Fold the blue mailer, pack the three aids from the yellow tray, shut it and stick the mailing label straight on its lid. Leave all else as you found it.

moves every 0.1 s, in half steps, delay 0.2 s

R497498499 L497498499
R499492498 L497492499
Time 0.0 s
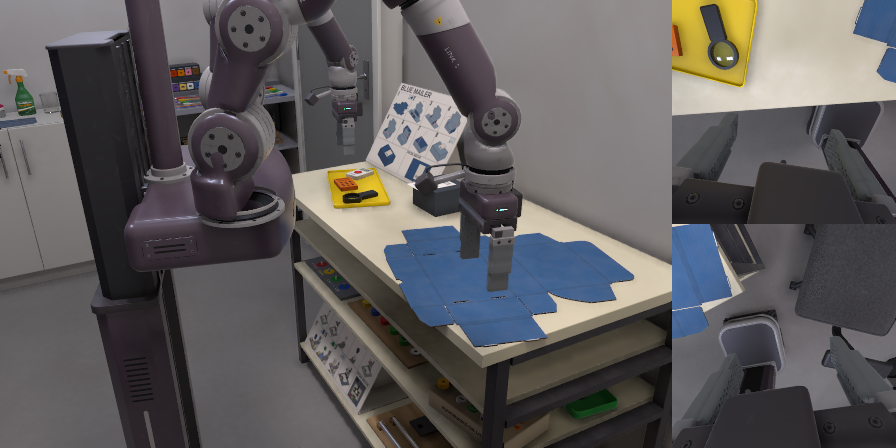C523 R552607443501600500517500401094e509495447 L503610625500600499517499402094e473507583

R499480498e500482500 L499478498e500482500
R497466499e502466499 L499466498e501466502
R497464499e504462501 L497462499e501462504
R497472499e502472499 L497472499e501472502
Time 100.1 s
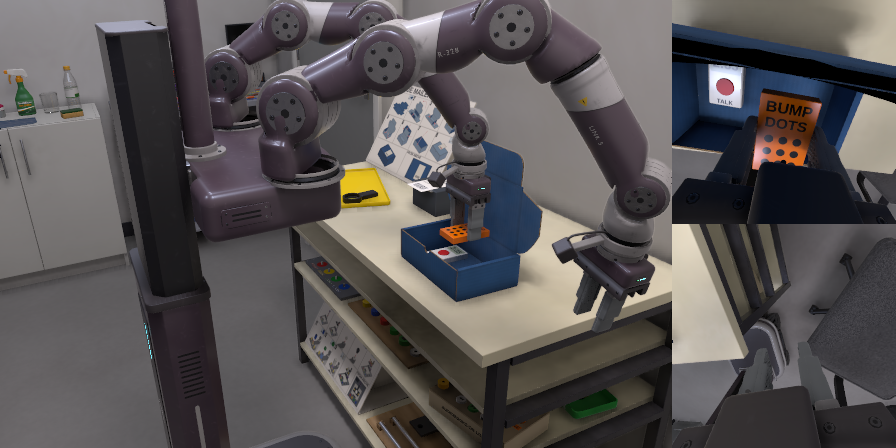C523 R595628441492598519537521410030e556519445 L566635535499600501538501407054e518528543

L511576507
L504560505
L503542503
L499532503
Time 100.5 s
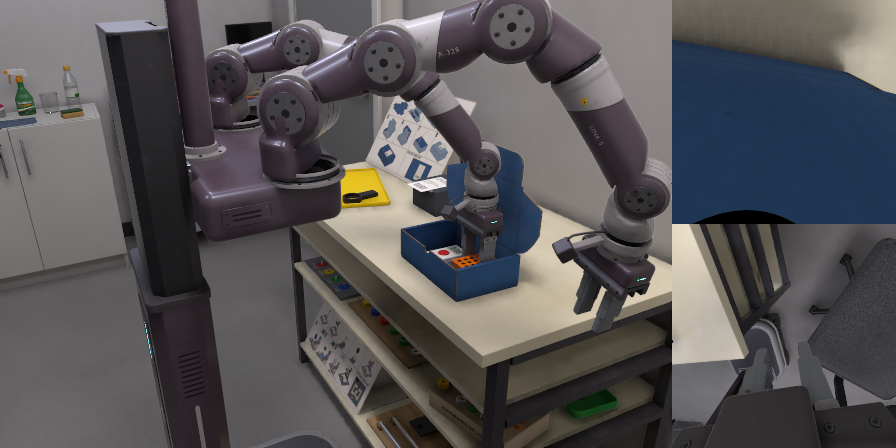C523 R595628442492598519537521409030e556519445 L571652532499600500538501407054e522547541

L499516503
hold
hold
L499502503499500498506
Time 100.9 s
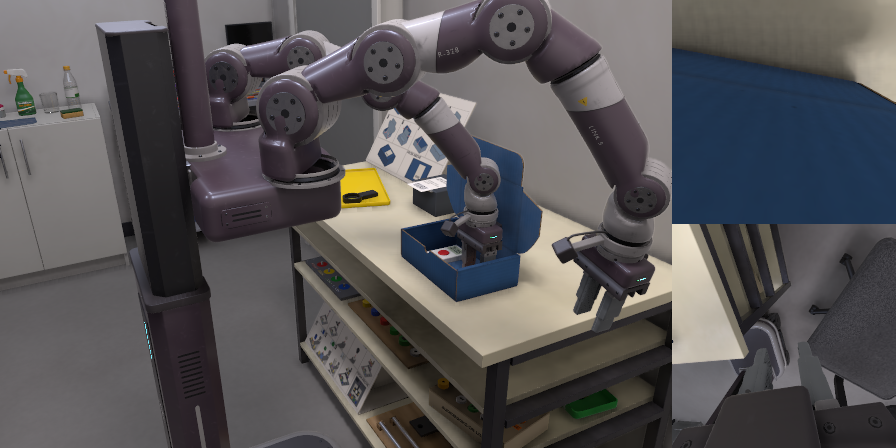C523 R595628441492598519537521410030e556519445 L571659532500600500538500408054e522554542

hold
hold
hold
L497492499
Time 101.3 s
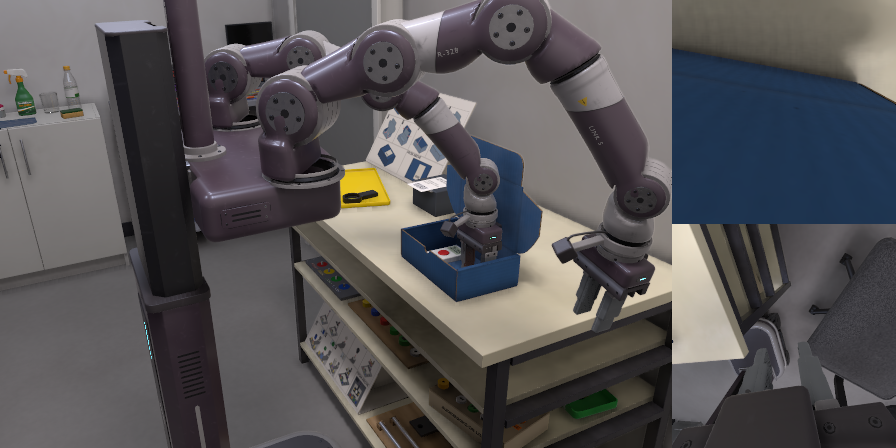C523 R595628441492598519537521410030e556519445 L571659532500600500538500407060e522554542

L496468499
L496442499
L496414501
L493398505
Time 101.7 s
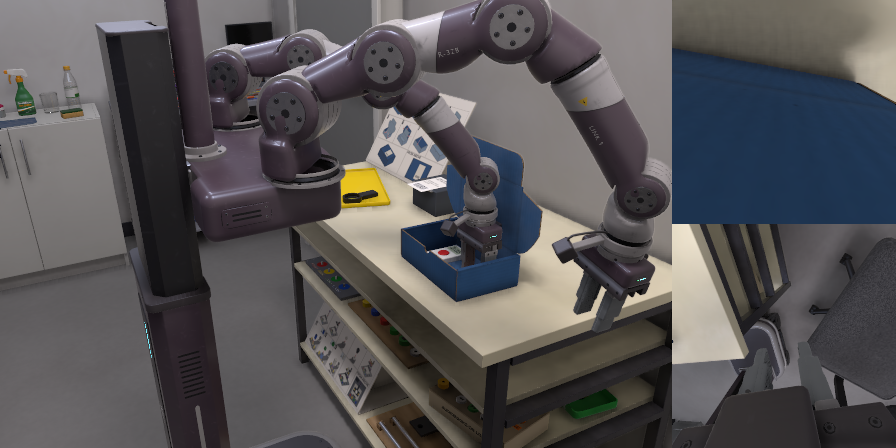C523 R595628441492598519537521410030e556519445 L572657532500600500538500408060e522552542

L480406528
L466428554
L454460580
L448484594
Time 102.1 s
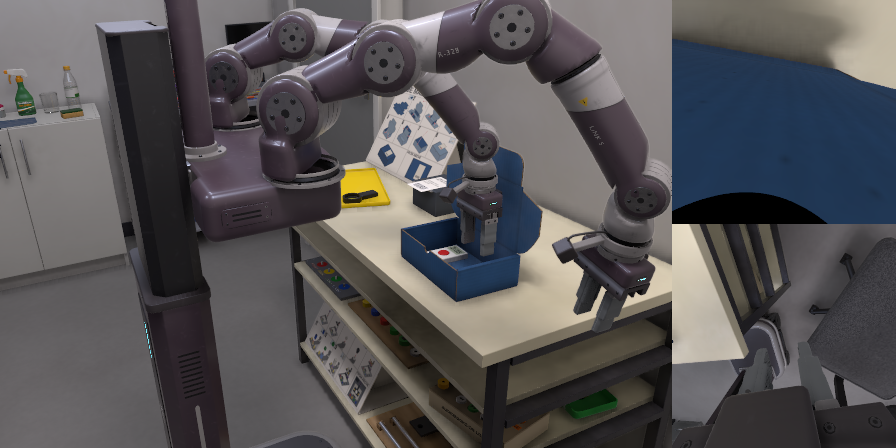C523 R595628441492598519537521410030e556519445 L570639534501600500538499408060e520533543

L446496600
L445498602
L445496602
L444496600
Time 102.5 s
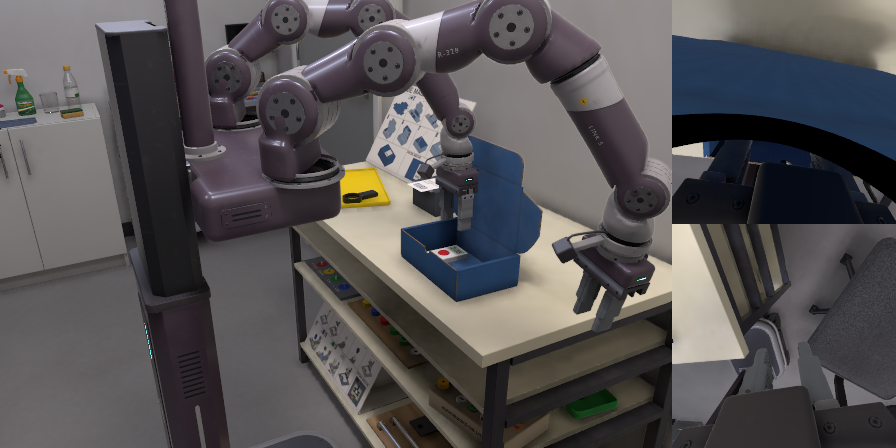C523 R595628442492598519537521410030e556519445 L561634552501600499538499408060e516522554

L444496600
L445498602
L445500604
L447502603503498501500
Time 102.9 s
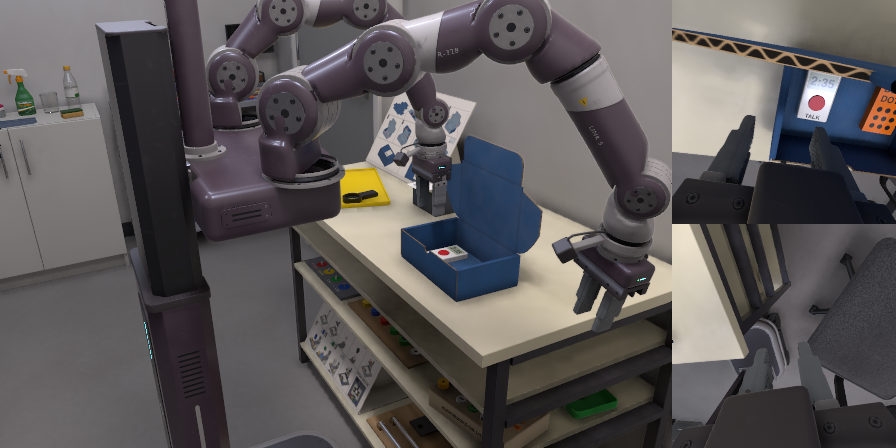C523 R595628441492598519537521410030e556519445 L550633573501600499538499408060e512518567

L452504606
L454508605503496501500
L458510608502496499500
L459510608502494499500
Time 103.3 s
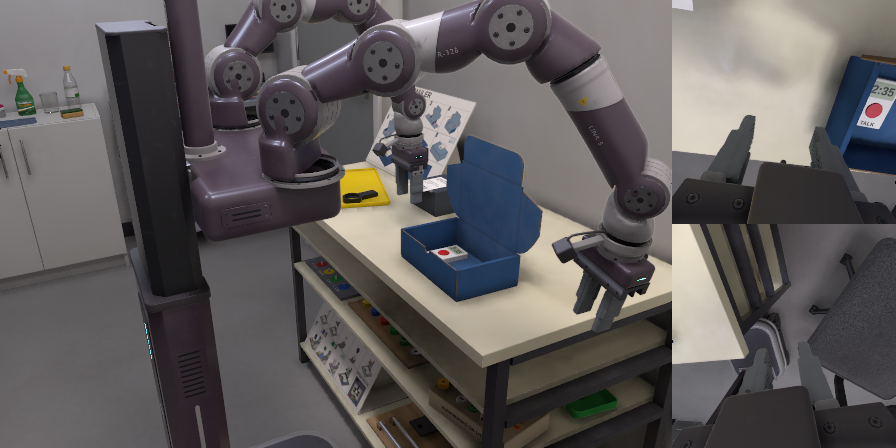C523 R595628441492598519537521410030e556520445 L540634595501600500539499408060e506517581

L461510607502494499500
L459512608502496499500
L460512609504496499500
L459512608504496499500
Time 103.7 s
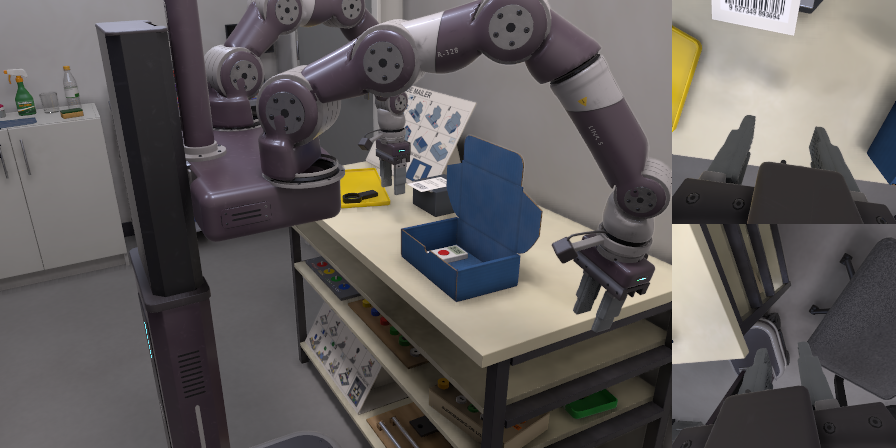C523 R595628441492598519537521410030e556520445 L533636617502600500542499409060e501520595

L459512608504496499500
L459512608501494497500
L460512609501494497500
L460512603504496499500
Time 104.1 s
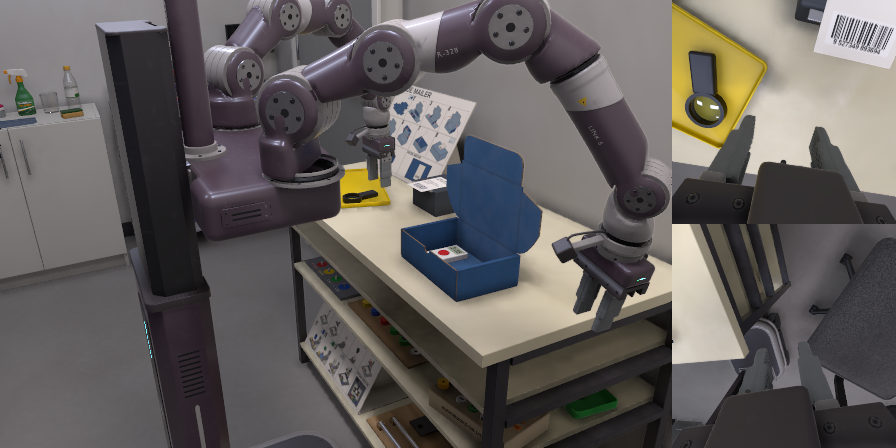C523 R595628442492598519537521410030e556520445 L525639639503600501545500411060e494526608

L466510590504496499500
L474508571
L484504539502498499500
hold
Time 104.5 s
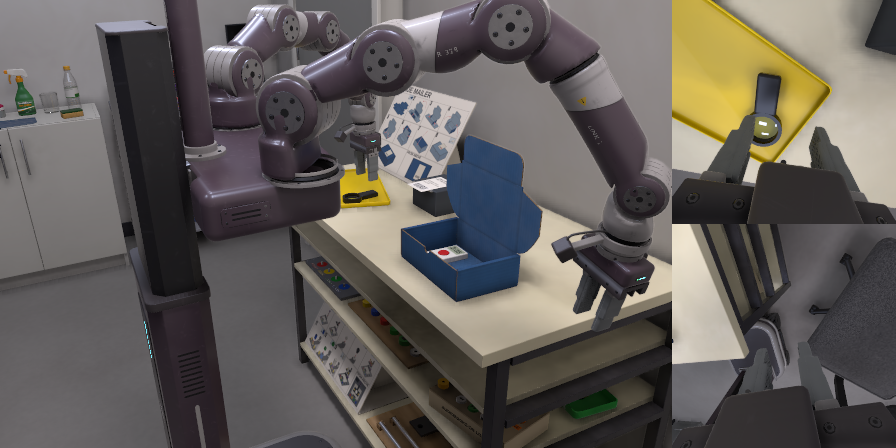C523 R595628442492598519537521410030e556520445 L518641660505600502548499412060e487536618

hold
hold
hold
L508526504500500500483
